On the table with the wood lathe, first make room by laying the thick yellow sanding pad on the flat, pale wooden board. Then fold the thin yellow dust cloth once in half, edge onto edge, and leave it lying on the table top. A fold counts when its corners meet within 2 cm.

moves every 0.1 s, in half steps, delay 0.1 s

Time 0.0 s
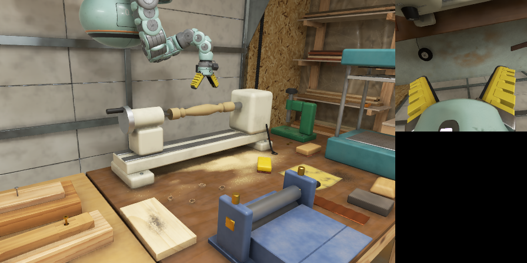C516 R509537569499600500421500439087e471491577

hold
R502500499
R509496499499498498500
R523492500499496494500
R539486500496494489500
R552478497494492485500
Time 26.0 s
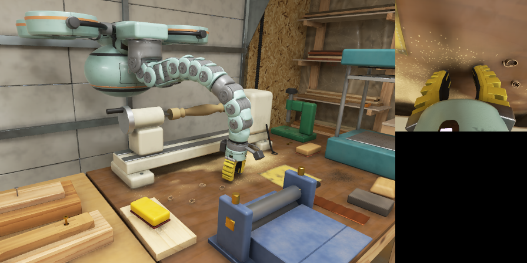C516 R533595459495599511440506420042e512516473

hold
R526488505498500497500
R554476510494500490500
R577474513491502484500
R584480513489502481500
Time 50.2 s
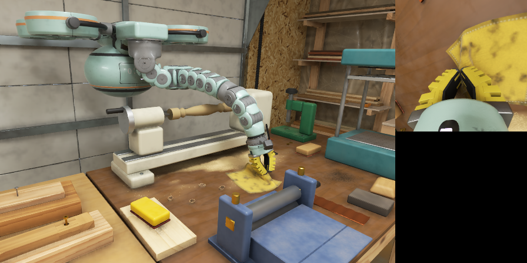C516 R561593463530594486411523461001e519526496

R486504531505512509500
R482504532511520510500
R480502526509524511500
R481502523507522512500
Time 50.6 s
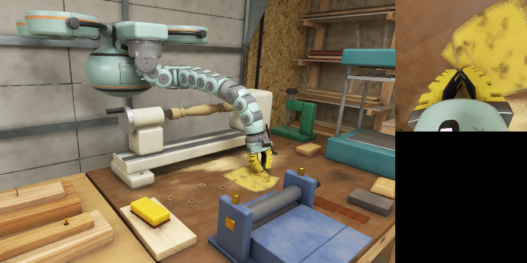C516 R559594469523596487407518466001e519526502

R484504516505518509500
R489502509504512507500
R495500503
hold
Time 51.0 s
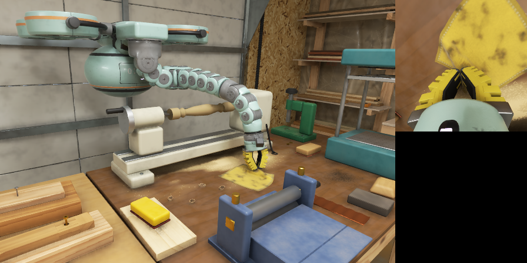C516 R556594473515598488403512480001e520526505

hold
R500500500500500500540
hold
hold
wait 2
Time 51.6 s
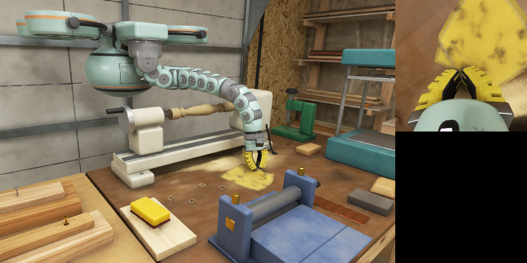C516 R556594473514598488403512480007e520526505

hold
hold
hold
hold
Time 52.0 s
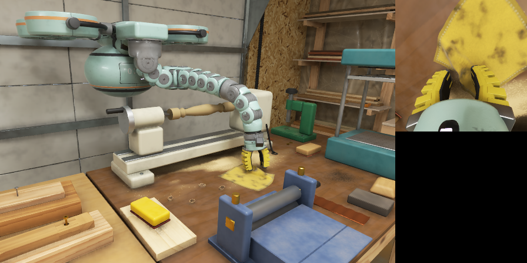C516 R556594473514598488403512480041e520526505

hold
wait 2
R500496500
R500488500
R503480501
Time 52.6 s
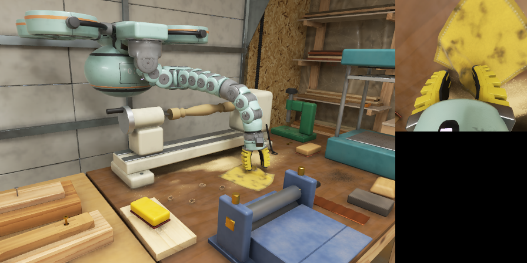C516 R556593473514598488403512480041e520526505

R504474502
R504472502
R502476503
R501486502
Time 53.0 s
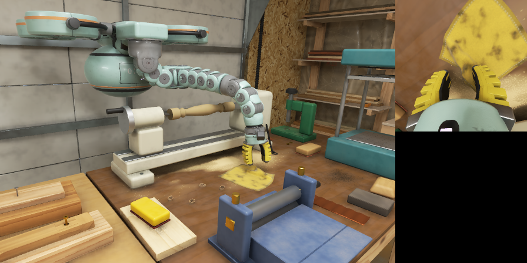C516 R556588473515598488403512480041e520524506

R500494500
hold
hold
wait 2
R502502499501498502500
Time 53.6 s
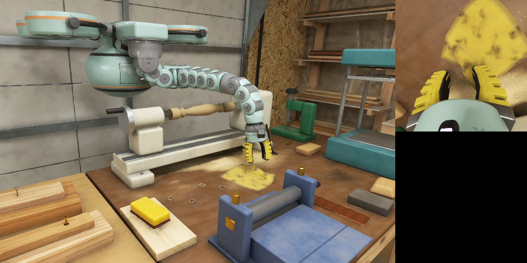C516 R556587473514598488403512480041e520523506

R501502497503496501500
R501504495503494501500
R501506495504490502500
R501506490505486504500
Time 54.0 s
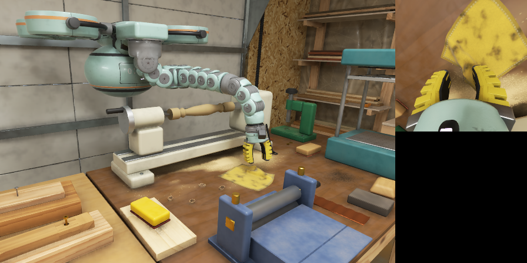C516 R557587473514598489403512478041e520523505

R501506486505484504500
R500506484505482504500e505494469
R496506481505480504500e504486463
R493502476505478504500
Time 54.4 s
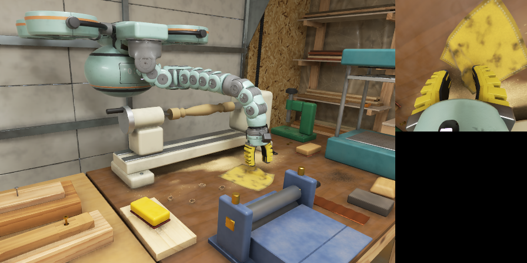C516 R557589470512599494406509467041e521523499

R490502471504476502500e496488458
R485504471503476505500e496486454
R480500470503476505500e492482456
R474500467503476505500e487486454
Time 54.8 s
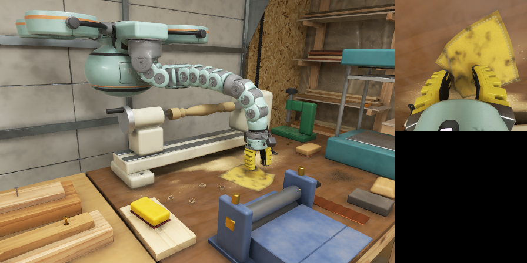C516 R555589466510599499412508454041e521520490

R470498464503476505500e484492456
R465500465501476506500
R461502470501478506500
R462502471501480506500e478484459
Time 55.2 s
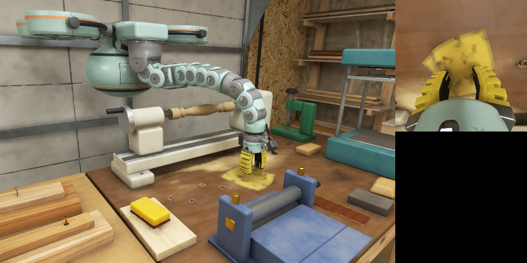C516 R549589458505600502423505437041e518519481

R462502471502482508500e479484457
R459502473501484509500
R466504481501486506500
R471502487500488504500
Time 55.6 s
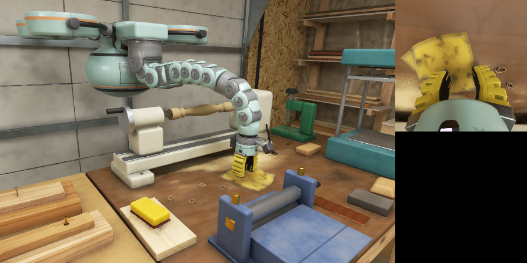C516 R541590451499600503432502427041e514517474

R477502488500492504500
R486502492
R494500497500498500500
hold
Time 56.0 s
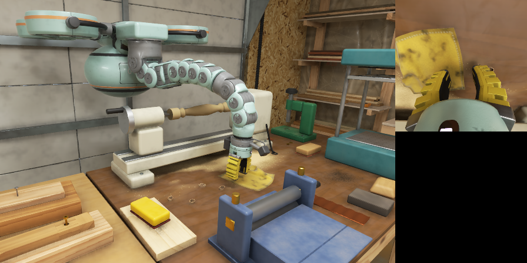C516 R535590449496600503436500423041e512516472

hold
hold
R502500499
R502502499
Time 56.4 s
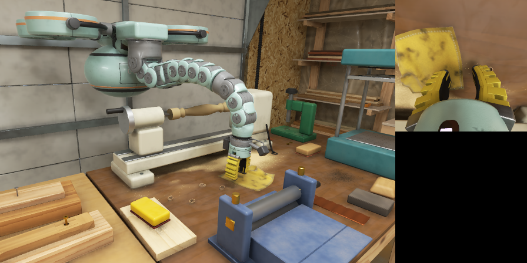C516 R535590449496600503437500422041e512516471

R500512500497500495500
R499524503497500490500
R498528504496502489500
R498526501497502490500
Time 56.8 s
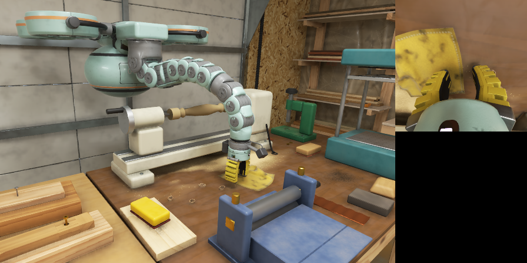C516 R535594449501600502437502423041e511516471

R500518500
R498512501499500498500
R498506501
hold
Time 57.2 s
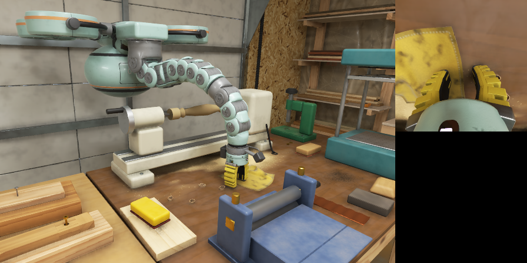C516 R535597449504600500436503423041e510517471

hold
hold
R500504500
hold
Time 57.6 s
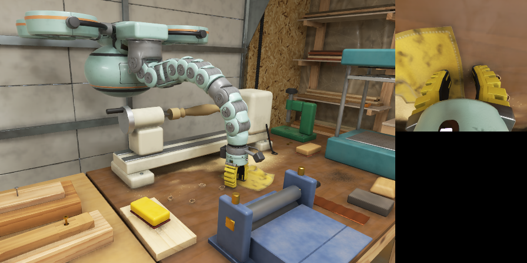C516 R535597449504600500436503423041e510517471

hold
R500506500
hold
hold
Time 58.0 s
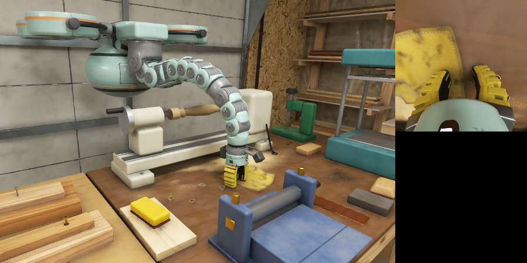C516 R535597449504600500436503423041e510517471

hold
R500506500500500500460
R500506500500500500460
R501504502499500498460
hold
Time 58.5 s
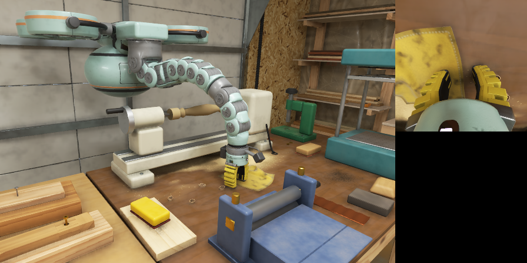C516 R535597449504600500436502423041e510518471

hold
R502506503502498499465
hold
hold
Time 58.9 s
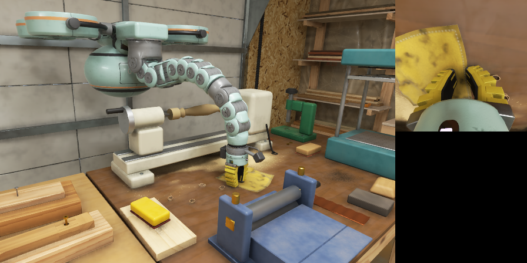C516 R535597449504600500437503423014e510517471

R500504500
hold
R500504500
hold
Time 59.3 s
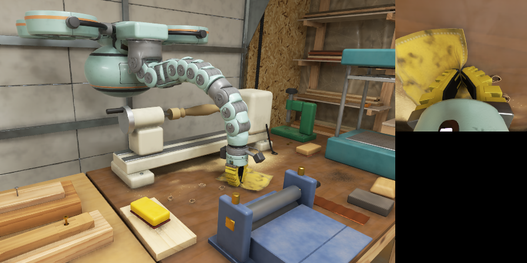C516 R535597449505600500437503423000e510518471

R498506501
hold
hold
hold
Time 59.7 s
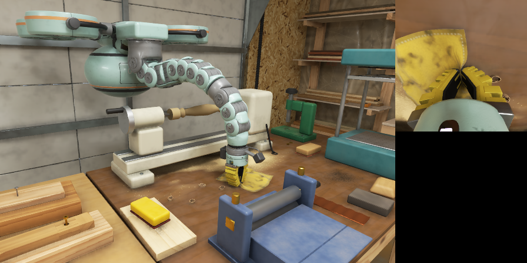C516 R535598449505600500437503423000e510518471

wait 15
R500494504492500510500
R504486507483500519500
R511484510476500523500
R512486512473498525500
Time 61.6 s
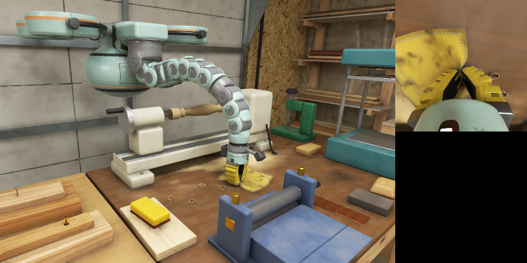C516 R535596450498600494437495423000e513517474

R512490516471496526500
R513492518471496526500
R514496520472496523500
R513498522473498521500
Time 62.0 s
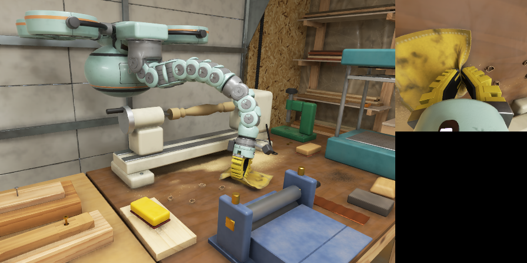C516 R538594453481595474442468425000e521518484

R517500525482496513500
R519502528
R521500527499496498500
R521500527499496498500
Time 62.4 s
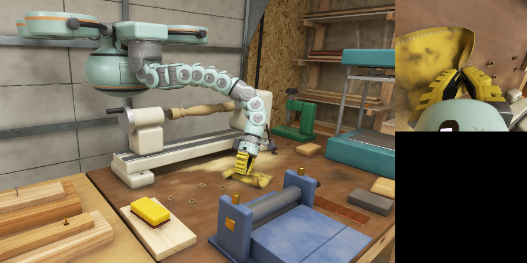C516 R541593458473588461448453429000e526523493

R513500518
hold
hold
hold
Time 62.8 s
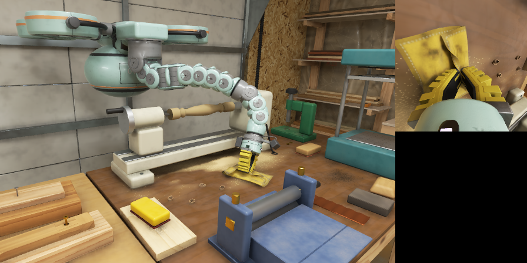C516 R544593462474588460449453429000e527523496

hold
hold
hold
hold
hold
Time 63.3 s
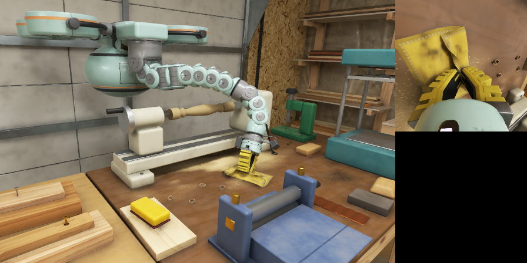C516 R544593462474588460449453428000e527523496

hold
hold
hold
hold
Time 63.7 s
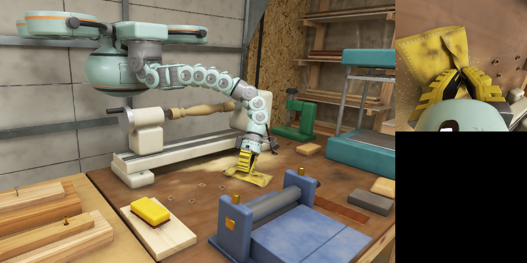C516 R544593462474588460449453428000e527523496

hold
hold
hold
hold
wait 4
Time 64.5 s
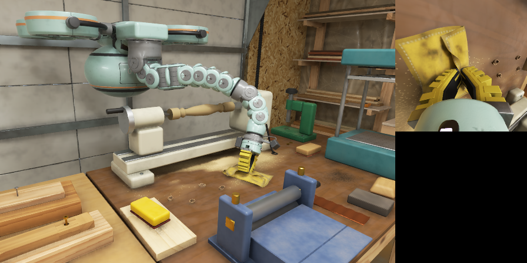C516 R544593462474588460449453428000e527523496

hold
hold
hold
hold
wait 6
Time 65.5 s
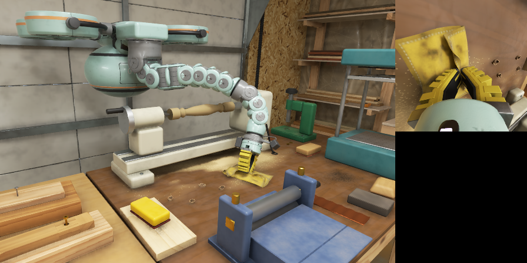C516 R544593462474588460449453428000e527523496

hold
hold
hold
hold
hold
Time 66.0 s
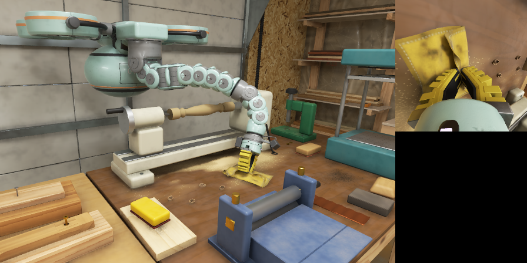C516 R544593462474588460449453428000e527523496

hold
R508500509501500497500
R514500520500500496500
R521500527498502497500
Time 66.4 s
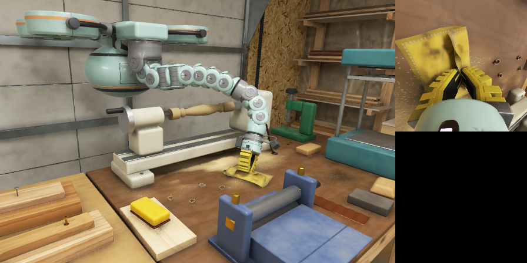C516 R545593463475588460448453428000e527523496

R523500531498504497500
R521500532499504494500
R519500528499504494500
R512500516501504497500
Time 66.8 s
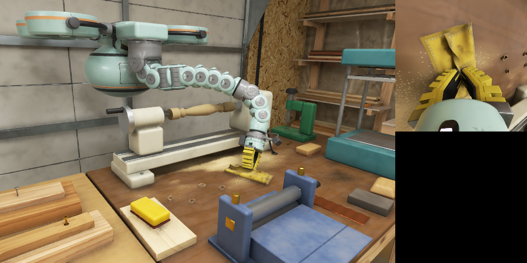C516 R549593469477589460445454430000e528524501

R504502507
hold
hold
hold
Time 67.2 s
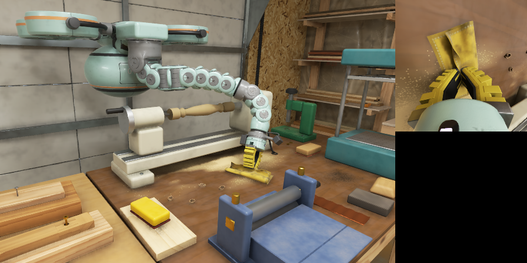C516 R550593471477589461443455431000e529525502

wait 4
R501500502
R507500508499500498500
R512500516496500498500
R511500519498500497500
R506500515501502497500
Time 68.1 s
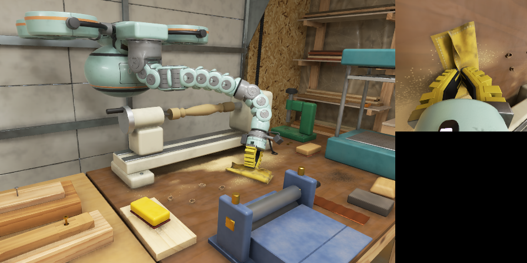C516 R551593472478589460443455431000e529525504

R503500505
R502500503502500499500
hold
R499500498
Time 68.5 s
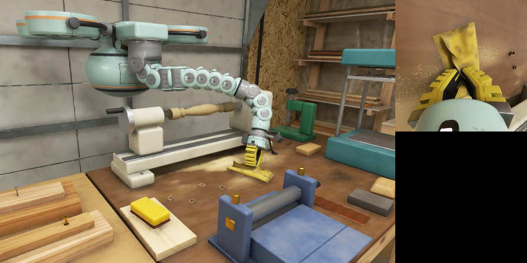C516 R552593475479589460442456432000e529525505

hold
hold
hold
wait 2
R501494502505502497500
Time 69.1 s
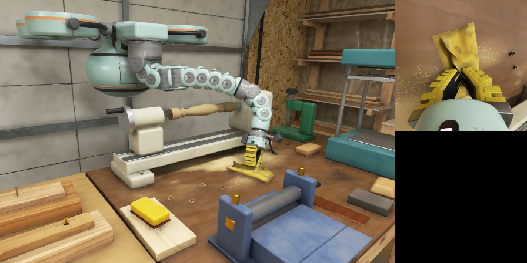C516 R552593474479589460442456431000e529525504

R503488505509504492500
R508488509508504490500
R511494514508502493500
R508498514
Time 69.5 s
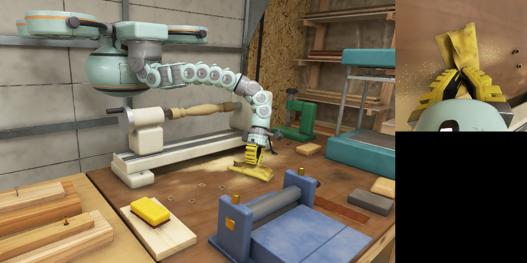C516 R553592476483592466438463431000e529520503

R503500505
hold
hold
hold
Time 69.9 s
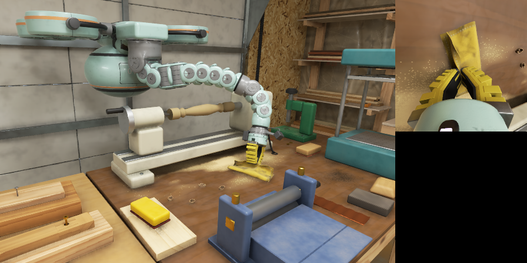C516 R554592477483593467438464430000e529520504

hold
R500500500500500500525
hold
hold
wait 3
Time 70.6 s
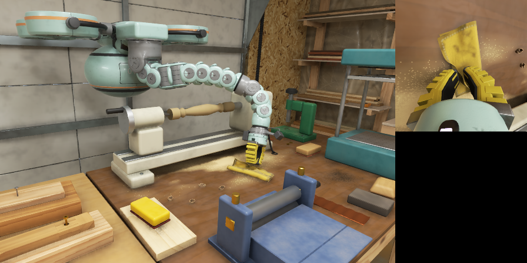C516 R554592477483593467438464430015e529520504

hold
hold
hold
hold
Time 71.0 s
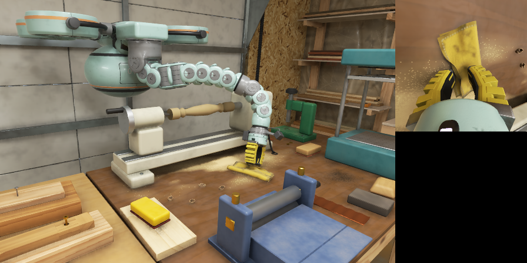C516 R554592477484593467438464430026e529520504

hold
R500494500
R502484503502502499500
R506470506506502499500
R508456509512502500500
R510448508516502500500
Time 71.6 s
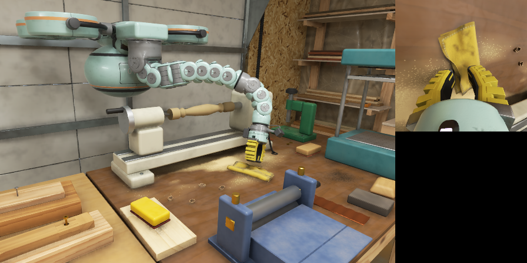C516 R554589478484593468437465430026e529517504

R510444508518504499500
R506448506519504500500
R506456506519502500500e488494475
R502472503514502501500
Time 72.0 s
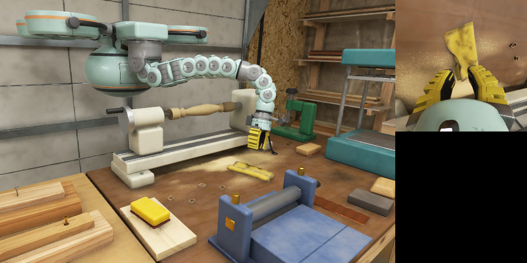C516 R556577480483597481436475428026e529510501

hold
R498500501
hold
hold
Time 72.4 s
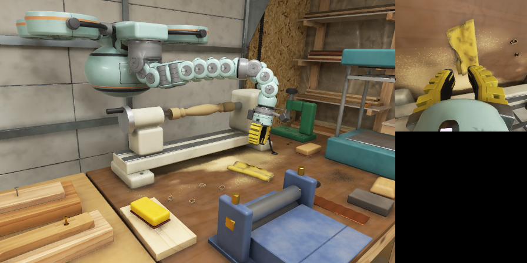C516 R556573480483598487435479427026e528510498

hold
hold
hold
hold
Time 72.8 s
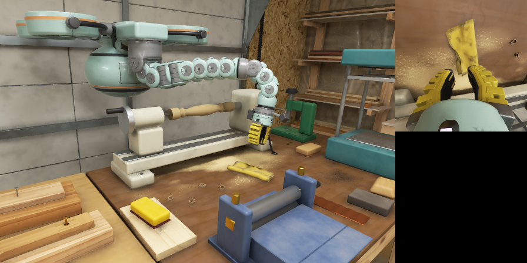C516 R556573480483598487435479427026e528510498

hold
hold
hold
hold
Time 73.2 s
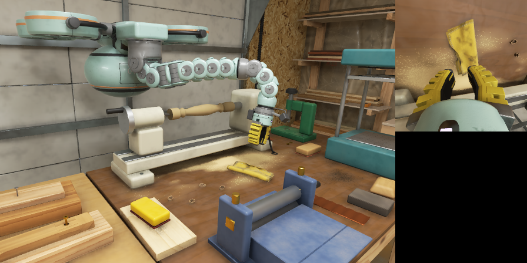C516 R556573480483598487435479427026e528510498

done
